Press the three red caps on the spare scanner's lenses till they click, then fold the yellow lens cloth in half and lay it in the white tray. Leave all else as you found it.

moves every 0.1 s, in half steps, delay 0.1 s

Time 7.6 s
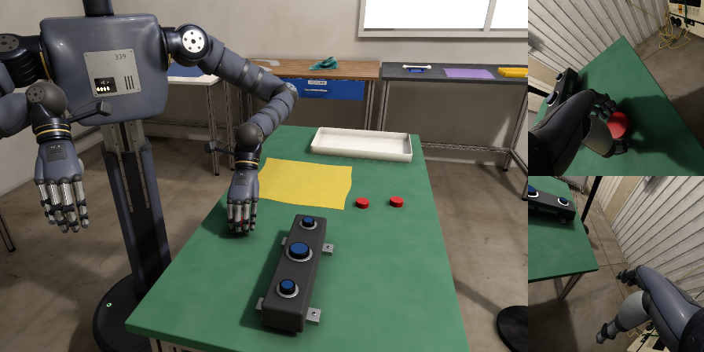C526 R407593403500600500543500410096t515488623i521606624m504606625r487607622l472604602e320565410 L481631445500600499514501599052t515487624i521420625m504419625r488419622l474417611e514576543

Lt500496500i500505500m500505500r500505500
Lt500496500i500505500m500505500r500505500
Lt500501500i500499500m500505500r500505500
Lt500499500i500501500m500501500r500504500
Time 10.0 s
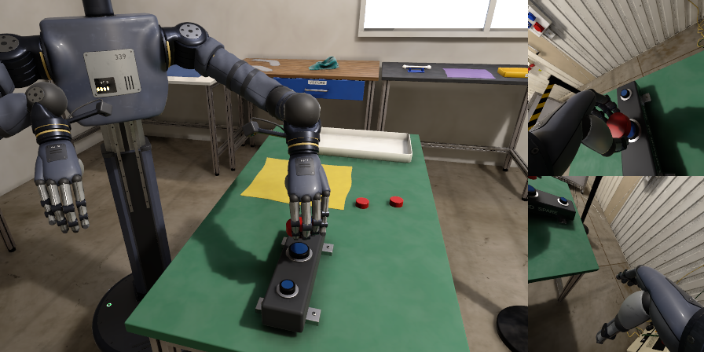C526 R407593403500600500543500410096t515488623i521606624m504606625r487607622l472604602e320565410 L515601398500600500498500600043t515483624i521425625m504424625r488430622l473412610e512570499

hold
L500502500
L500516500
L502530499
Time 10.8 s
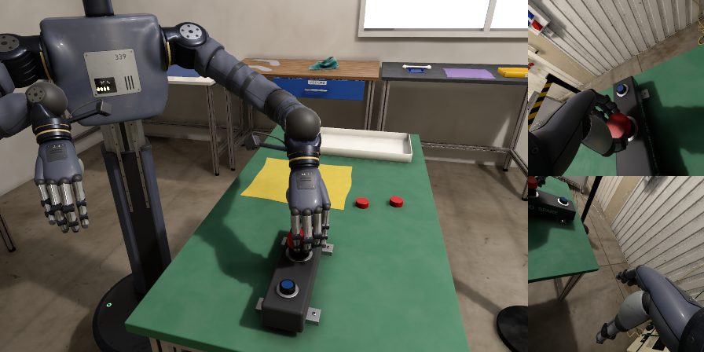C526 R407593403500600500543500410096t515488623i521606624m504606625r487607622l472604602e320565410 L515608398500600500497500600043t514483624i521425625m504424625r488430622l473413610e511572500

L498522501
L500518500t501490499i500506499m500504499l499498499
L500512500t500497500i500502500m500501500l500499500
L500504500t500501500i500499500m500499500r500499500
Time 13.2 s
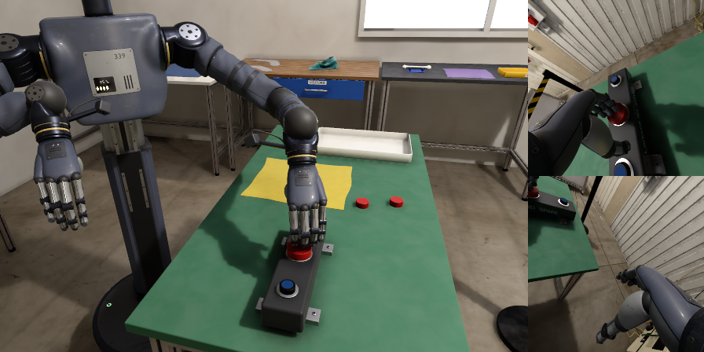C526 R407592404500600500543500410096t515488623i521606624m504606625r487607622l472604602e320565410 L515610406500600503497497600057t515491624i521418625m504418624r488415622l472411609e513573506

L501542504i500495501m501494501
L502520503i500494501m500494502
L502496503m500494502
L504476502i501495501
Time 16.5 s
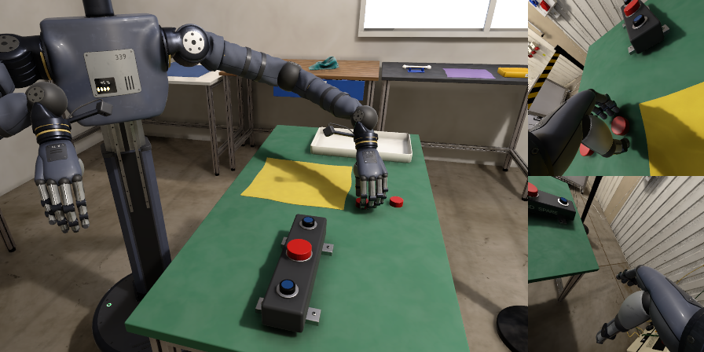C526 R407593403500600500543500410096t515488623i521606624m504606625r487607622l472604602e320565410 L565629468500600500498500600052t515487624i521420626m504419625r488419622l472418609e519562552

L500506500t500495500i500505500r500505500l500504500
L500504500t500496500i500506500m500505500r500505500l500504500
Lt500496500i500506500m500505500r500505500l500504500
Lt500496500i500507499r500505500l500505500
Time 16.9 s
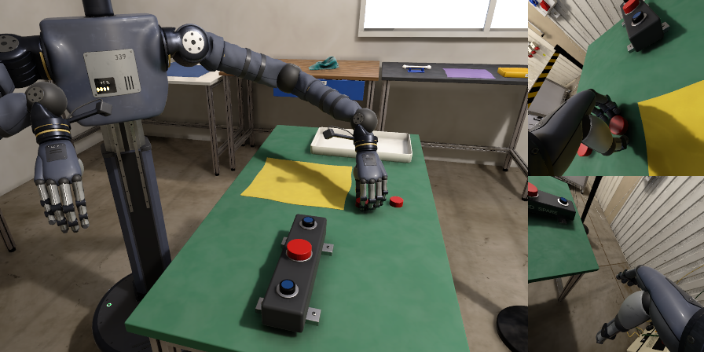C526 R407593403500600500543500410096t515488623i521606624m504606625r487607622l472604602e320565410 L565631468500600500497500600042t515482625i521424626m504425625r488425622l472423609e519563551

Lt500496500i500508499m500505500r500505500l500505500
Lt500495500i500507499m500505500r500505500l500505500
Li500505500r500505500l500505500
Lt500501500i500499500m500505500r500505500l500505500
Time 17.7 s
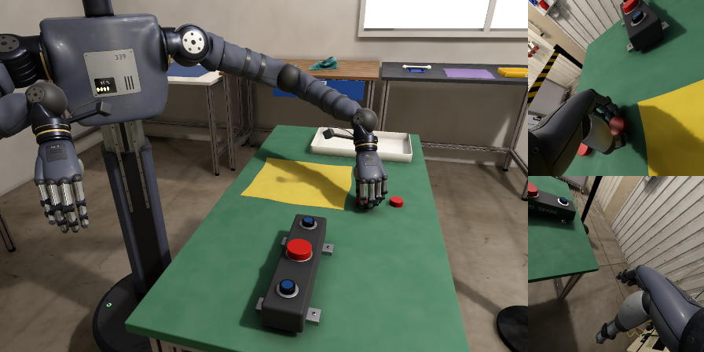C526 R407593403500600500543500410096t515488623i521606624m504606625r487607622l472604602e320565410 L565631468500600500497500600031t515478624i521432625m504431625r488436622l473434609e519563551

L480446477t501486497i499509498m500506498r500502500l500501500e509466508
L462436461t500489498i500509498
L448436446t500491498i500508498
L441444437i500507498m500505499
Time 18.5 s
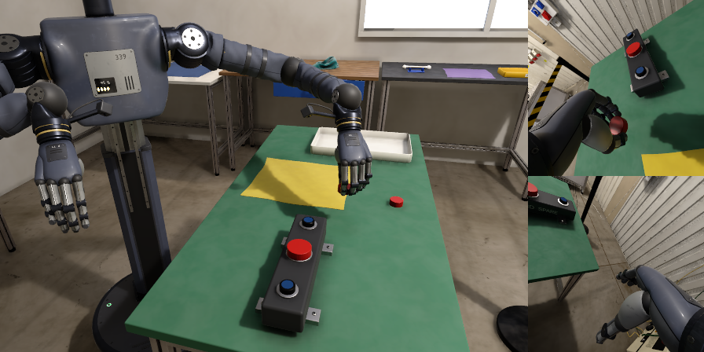C526 R407593403500600500543500410096t515488623i521606624m504606625r487607622l472604602e320565410 L546608448500600500497500600030t515477624i521432625m503432625r488438622l473436609e522558548

L431472427
L431482427
L432490429
L437492435
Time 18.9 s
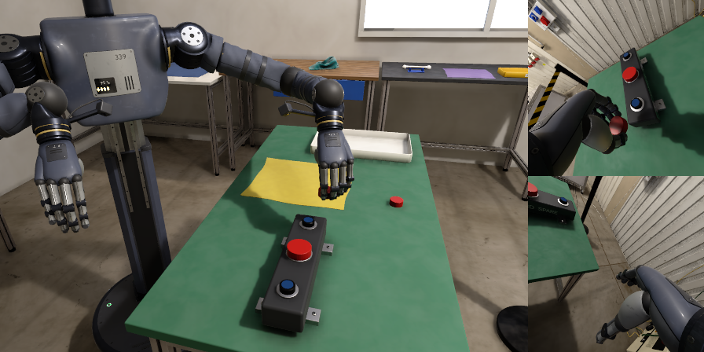C526 R407593403500600500543500410096t515488623i521606624m504606625r487607622l472604602e320565410 L532603433500600500497500600030t515477624i521432625m503432625r488438622l473436609e522563536

L452494451
L467496467
L482498483
hold
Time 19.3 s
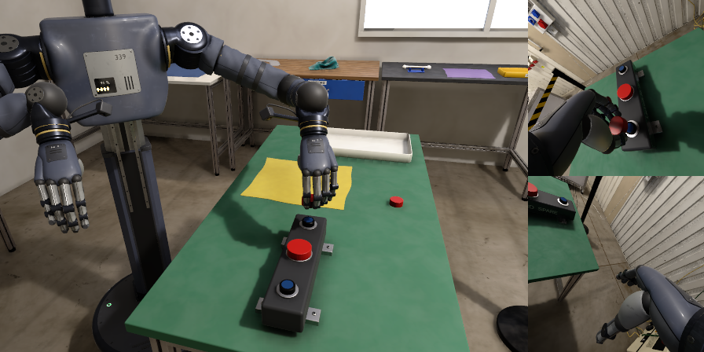C526 R407593403500600500543500410096t515488623i521606624m504606625r487607622l472604602e320565410 L522602423500600500497500600030t515477624i521432625m503432625r488438622l473436609e520567526

hold
hold
L502514499
L502530499
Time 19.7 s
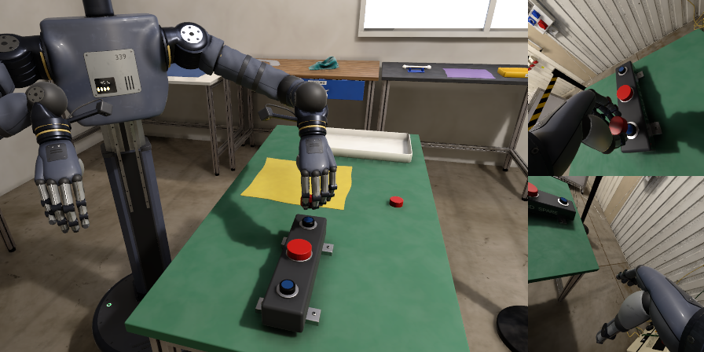C526 R407593403500600500543500410096t515488623i521606624m504606625r487607622l472604602e320565410 L522602423500600500497500600030t515477624i521432625m503432625r488438622l473436609e520568525

L502542499
L502544499
L500536500
L498526501
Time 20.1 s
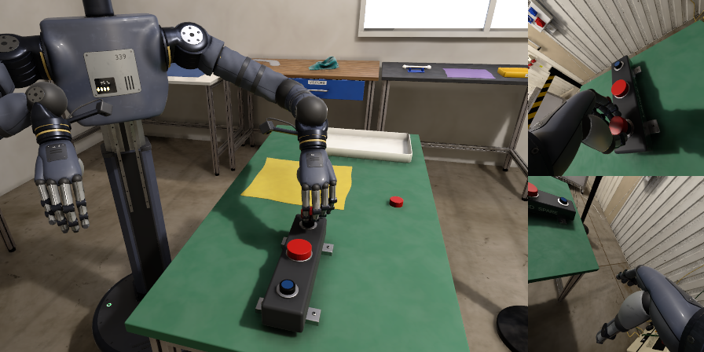C526 R407593403500600500543500410096t515488623i521606624m504606625r487607622l472604602e320565410 L522610423500600500498500600030t515477624i521432625m503432625r488438622l473436609e518570525

L500520500
L500518500t500492498i500504499m501503499
L500510500t500497500i500501500m500501500
Lt500501500i500499500m500499500r500499500l500499500
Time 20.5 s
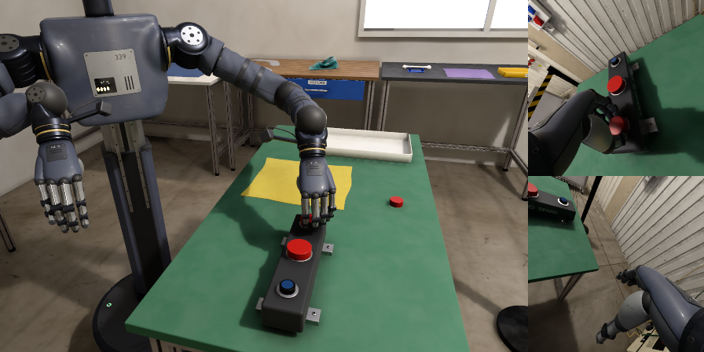C526 R407593403500600500543500410096t515488623i521606624m504606625r487607622l472604602e319565410 L522614423500600500497500600030t515477624i521432625m504432625r488438622l473436609e518572526

Lt500502500i500498500m500497500r500497500l500497500
Lt500503500i500497500m500496500r500496500l500496500
L500502500t500503500i500496500m500496500r500496500l500496500
Lr500496500l500496500
Lt500501500r500492500l500492500
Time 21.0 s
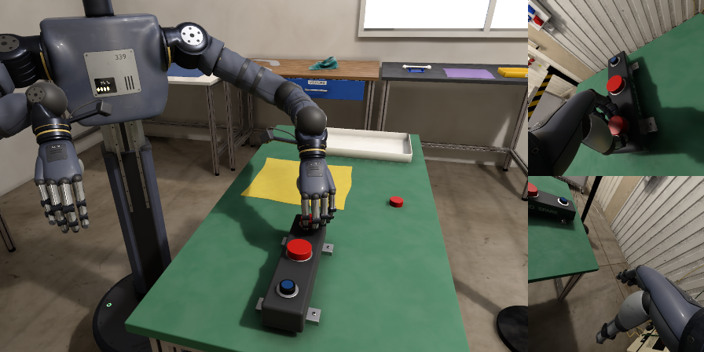C526 R407593403500600500543500410096t515488623i521606624m504606625r487607622l472604602e319565410 L522615423500600500497500600037t515480625i521429625m504428626r488434622l473432609e517572526

L500496500t500502500i500496500m500497500r500490500l500490500
L500480500t500503500i500495500m500496500r500491500l500491500
L500464503
L499462516506500501500
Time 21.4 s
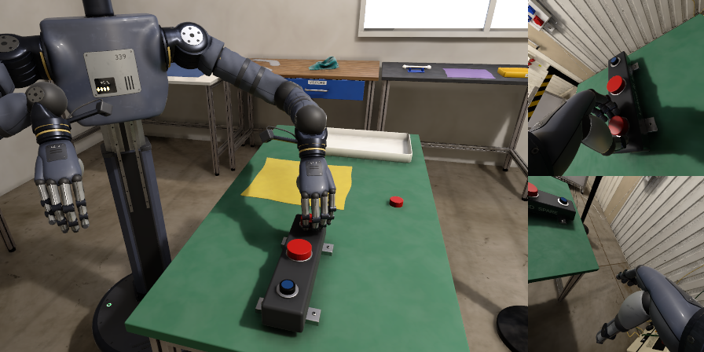C526 R407593403500600500543500410096t515488623i521606624m504606625r487607622l472604602e320565410 L522613423500600500497500600043t515482625i521425625m504425626r488424622l473422609e518572526

L499472528510500500500
L499486531511500501500
L501502527511500501500
L501520517
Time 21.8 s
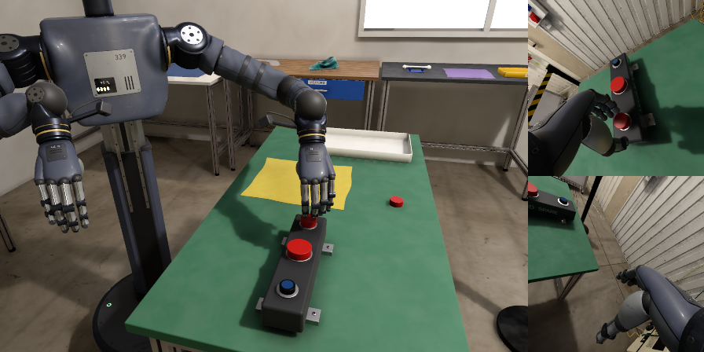C526 R407593403500600500543500410096t515488623i521606624m504606625r487607622l472604602e320565410 L522607427500600504497496600046t515484625i521422625m504423626r488422622l473420609e519568528

L499530506
L498536501
L498544501
L500544503i499498501m500497501
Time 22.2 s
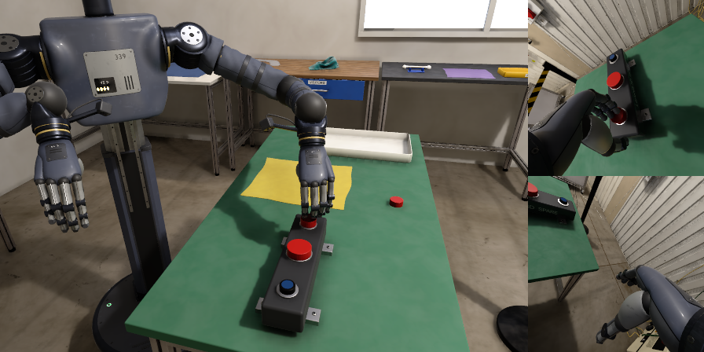C526 R407593404500600500543500410096t515488623i521606624m504606625r487607622l472604602e320565410 L522610429500600506497494600044t515484625i521424625m504425624r488422622l473420609e519569529

L501542504508500501500m501496502
Li500495502m501495502
Lm501494502
L501536507i500493502
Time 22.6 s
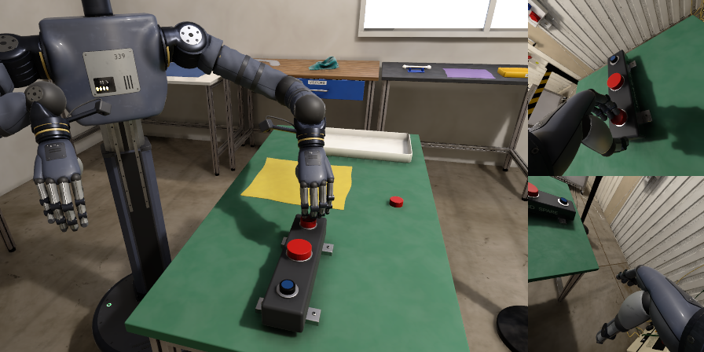C526 R407593404500600500543500410096t515488623i521606624m504606625r487607622l472604602e319565410 L522610429500600504497496600043t515484625i521427624m504426624r488422622l473420609e519569529

L501518507i500492502m500493502
L502496506
L504478502i500494501m500495501
L511464504503498500500e509478498
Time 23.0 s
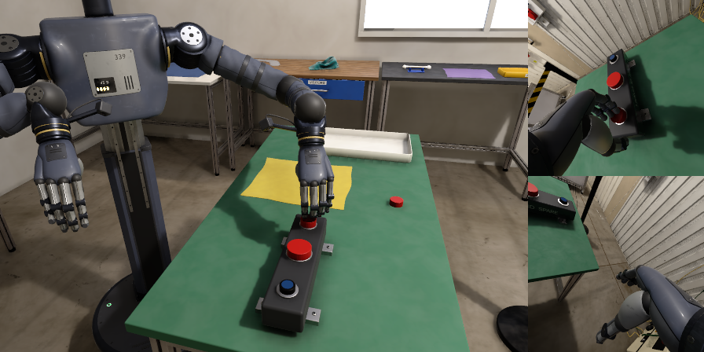C526 R407593404500600500543500410096t515488623i521606624m504606625r487607622l472604602e320566410 L522610430500600507497493600048t515484625i521422626m504421626r488422622l473420609e519569529

L534464521499494498500i500502499m500502499
L561476539499494498500i500504499m500504499
L579492550497494500500
L589504550497494500500t500503500i500499500m500499500r500497500l500497500
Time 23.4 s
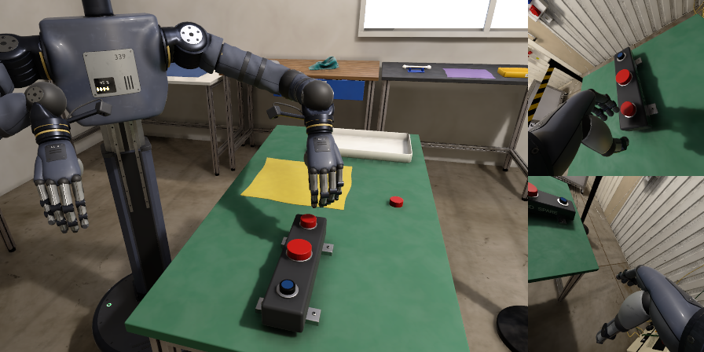C526 R407593403500600500543500410096t515488623i521606624m504606625r487607622l472604602e320565410 L529604434500600507494493600049t515484624i521421626m504420626r488422622l473420609e521564533

L590514551497494500500
L588518551497494500500
L586524552497494500500
L585530551497494500500
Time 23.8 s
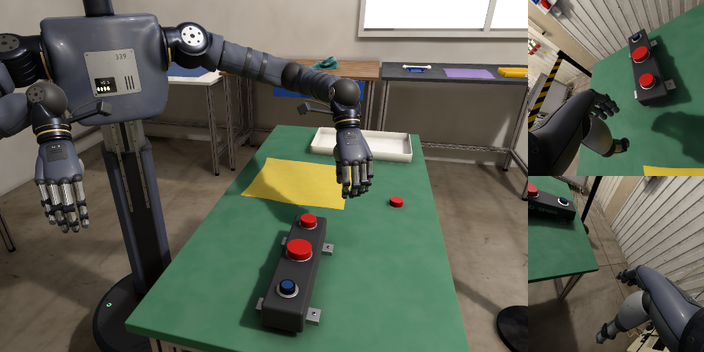C526 R407593403500600500543500410096t515488623i521606624m504606625r487607622l472604602e319565410 L548606445500600505490495599052t515486624i521420626m504420625r488420622l473417609e522560541

L586532550497494500500
L586532550497494500500
L584532549497494500500
L582532548499494498500
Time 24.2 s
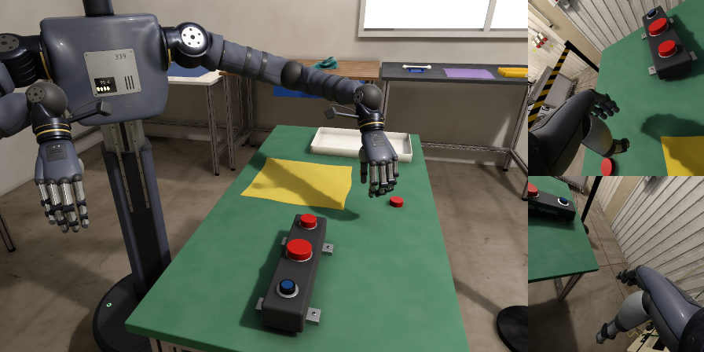C526 R407593403500600500543500410096t515488623i521606624m504606625r487607622l472604602e319565410 L564611454499600503486497599052t515487624i521420626m504420625r488420622l473417609e522560544

L580530547498494497500
L574528544498494497500
L556522533497496500500
L537514522500496500500
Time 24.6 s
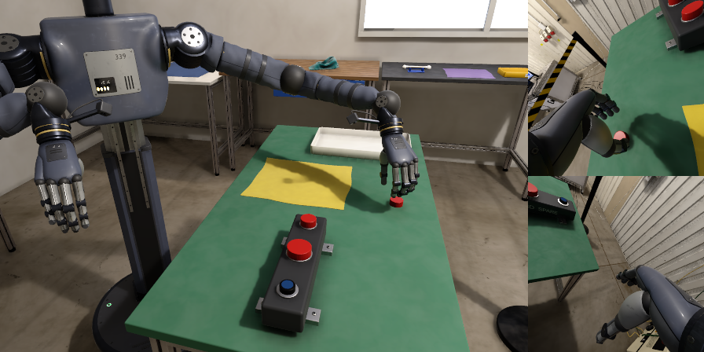C526 R407593403500600500543500410096t515488623i521606624m504606625r487607622l472604602e319565410 L584619466500600500481500598052t515487624i521420626m504420625r488420622l473417609e521563539

L519508511
hold
L500500500
hold
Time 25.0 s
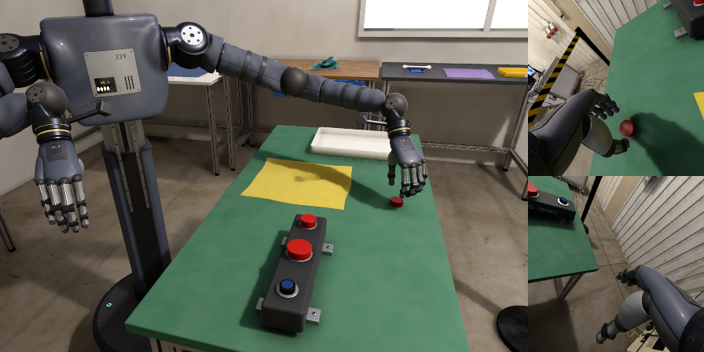C526 R407593403500600500543500410096t515488623i521606624m504606625r487607622l472604602e319565410 L589621469500600500480500598052t515487624i521420626m504420625r488420622l473417609e522563535

L500502500
L498512501
L497524500
L497534500
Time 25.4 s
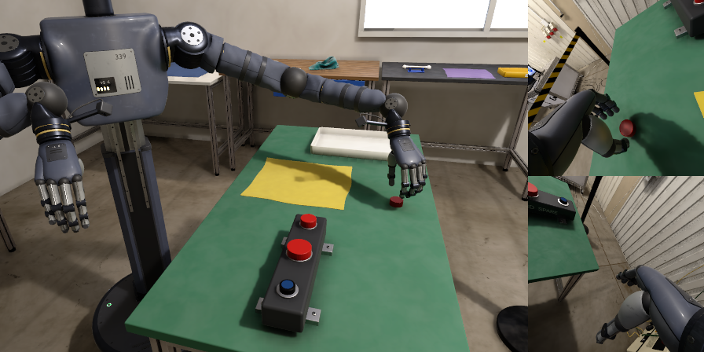C526 R407593403500600500543500410096t515488623i521606624m504606625r487607622l472604602e319565410 L589622469500600500480500598052t515487624i521420626m504420625r488420622l473417609e521564535

L500538500
L500534500
L500526500t500495500i500504500m500505500r500504500l500503500
L500514500i500505500r500505500l500504500
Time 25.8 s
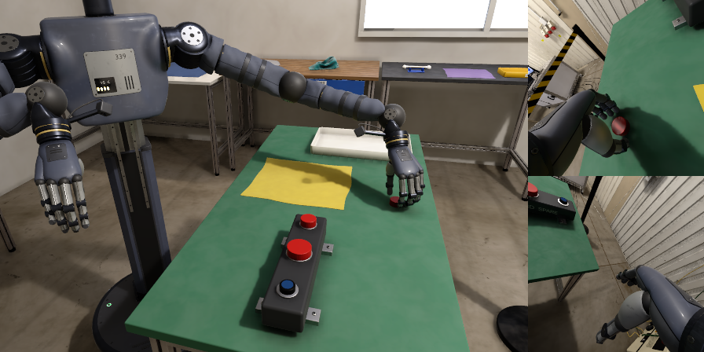C526 R407593403500600500543500410096t515488623i521606624m504606625r487607622l472604602e319565410 L589628469500600500480500598052t515487624i521420626m504420625r488420622l473417609e520566532

L500506500t500495500i500505500m500505500r500505500
Lt500495500i500505500m500505500r500505500l500504500
Li500506500m500505500r500505500l500504500
Lt500496500m500505500r500505500
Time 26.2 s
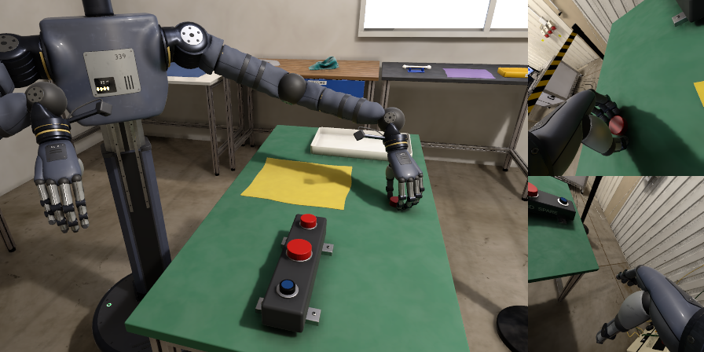C526 R407593403500600500543500410096t515488623i521606624m504606625r487607622l472604602e319565410 L589631468500600500480500598043t515482625i521425626m504425626r488425622l473422609e520567531

Lt500495500i500506500m500505500r500505500l500504500
Lt500495500i500507500m500505500r500505500l500504500
Lt500495500m500505500r500505500l500504500
Lt500499500i500508500m500501500r500505500l500504500
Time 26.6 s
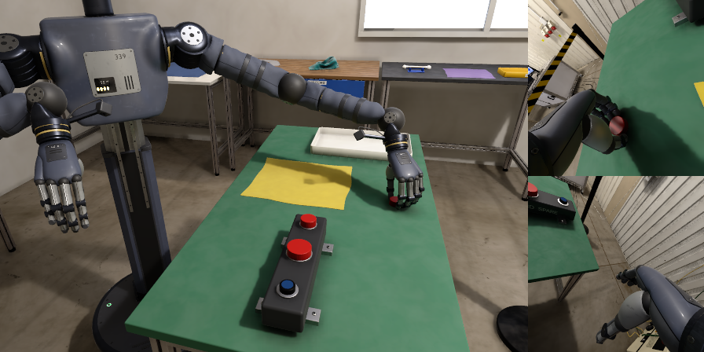C526 R407593403500600500543500410096t515488623i521606624m504606625r487607622l472604602e319565410 L589631468500600500480500598034t515478625i521428626m504431626r488431622l472427609e520567531

Li500508499r500505500l500505500
L500502503i500509499r500505500l500505500
L497486500t501493499i500505499m500503499l500508500
L494466495t501486497i500506498m500504499
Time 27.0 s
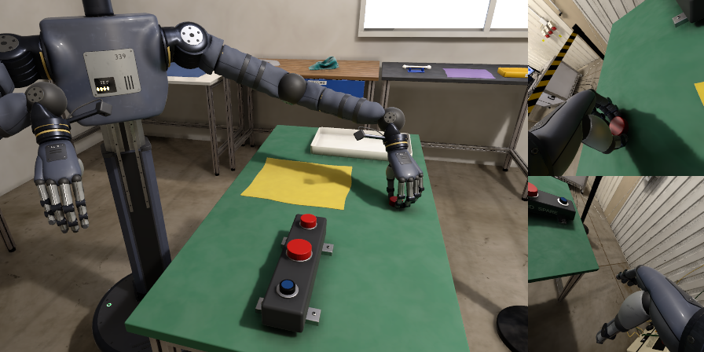C526 R407593403500600500543500410096t515488623i521606624m504606625r487607622l472604602e319565410 L589631468500600500480500598032t515479625i521433626m504431626r488437622l472432610e520567531

L476450473t502483497m500504499e508480529
L454448447t501487497m500503499
L439456431i499508498
L433464423m500505498
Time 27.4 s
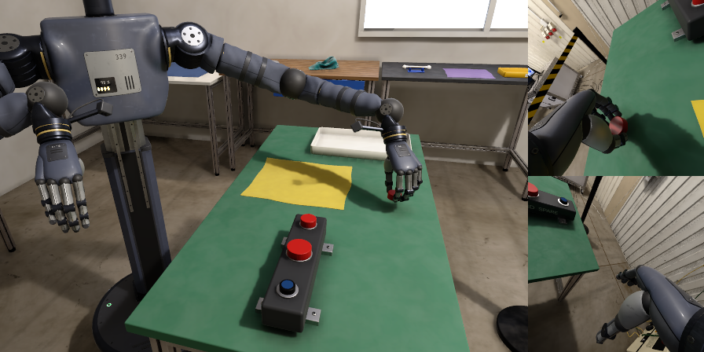C526 R407593404500600500543500410096t515488623i521606624m504606625r487607622l472604602e320565410 L584622463500600500480500598029t515477625i522433626m504432626r488439622l472438609e521564536

L433468420
L435468419
L434468422
L433468423
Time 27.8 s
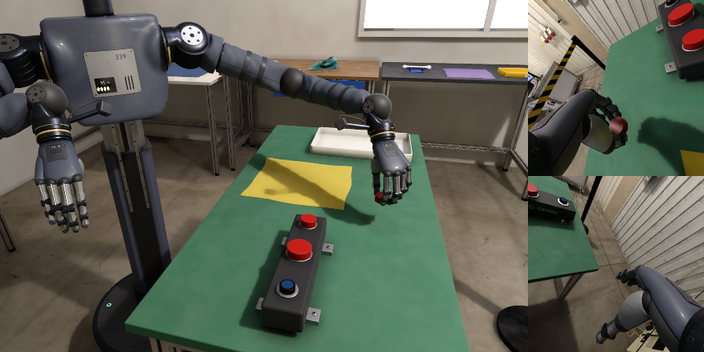C526 R407593403500600500543500410096t515488623i521606624m504606625r487607622l472604602e320565410 L570615446500600501480499598029t515477624i521433626m504432625r488439622l472438609e521564534

L433468423
L433468420
L433472420
L433474420e492500443
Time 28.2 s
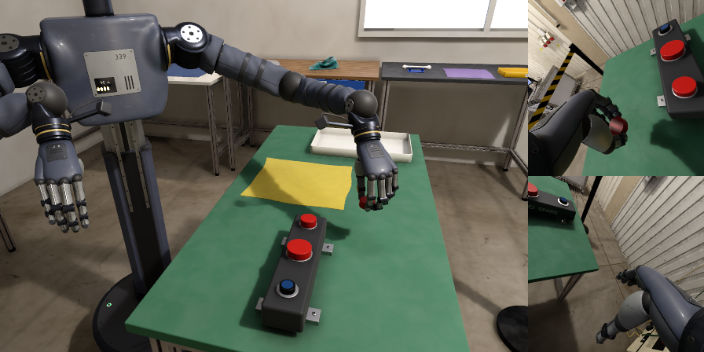C526 R407593403500600500543500410096t515488623i521606624m504606625r487607622l472604602e320565410 L555608429500600500480500598029t515477624i521433626m504432625r488439622l472438609e521565525

L432478419
L432484419
L430492420
L432494419
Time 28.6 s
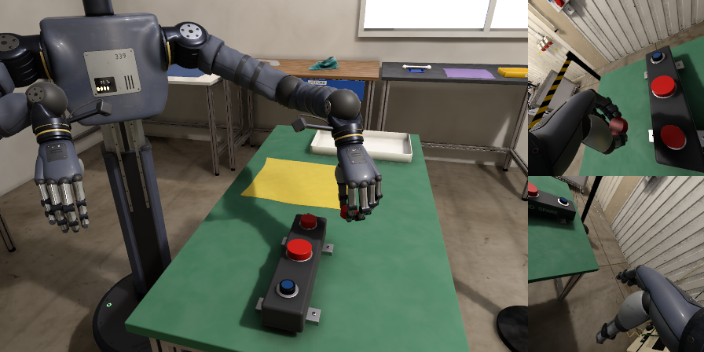C526 R407593403500600500543500410096t515488623i521606624m504606625r487607622l472604602e319565410 L541604412500600501480499598029t515477624i521433626m504432625r488439622l472438609e518566512

L431496417
L431496417
L429496418
L430496420
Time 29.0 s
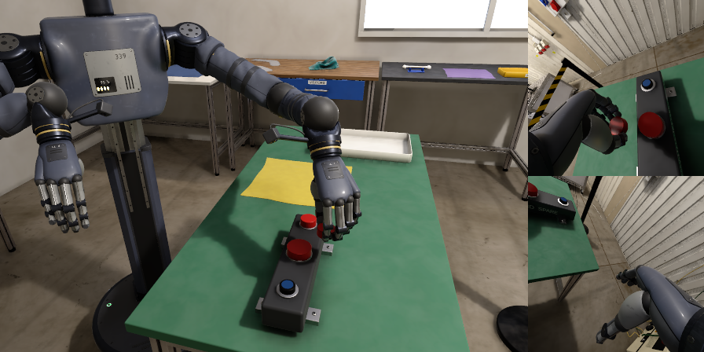C526 R407593403500600500543500410096t515488623i521606624m504606625r487607622l472604602e319565410 L528603396500600501480499598029t515477624i521433626m504432625r488439622l472438609e511567495

L434496422
L439496428497500500500
L452496444
L467498464
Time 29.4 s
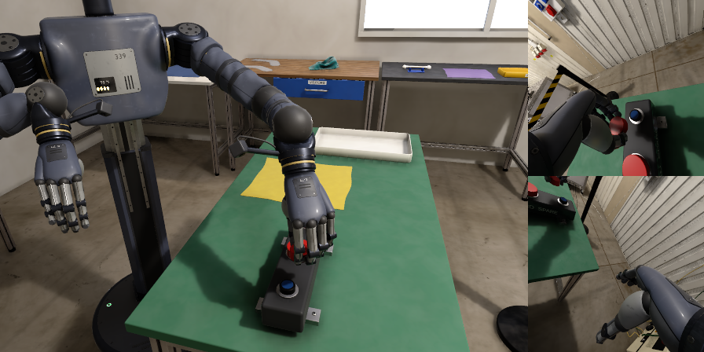C526 R407593403500600500543500410096t515488623i521606624m504606625r487607622l472604602e319565410 L512602377500600500480500598029t515477624i521433626m504432625r488439622l472438609e501564480

L484498482
hold
hold
hold
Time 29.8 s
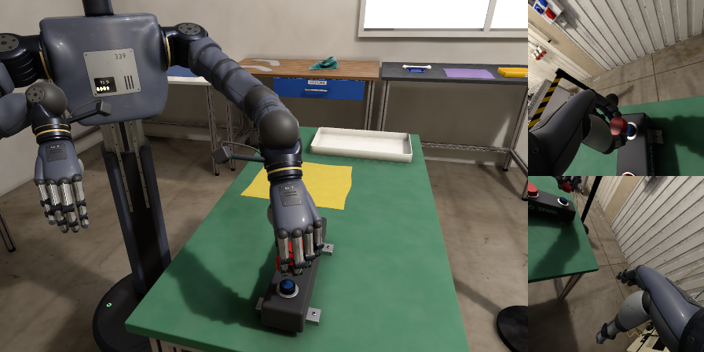C526 R407593403500600500543500410096t515488623i521606624m504606625r487607622l472604602e319565410 L507602372500600500480500598029t515477624i521433626m504432625r488439622l472438609e497563475

L503514500
L503530498
L503542498
L502542499
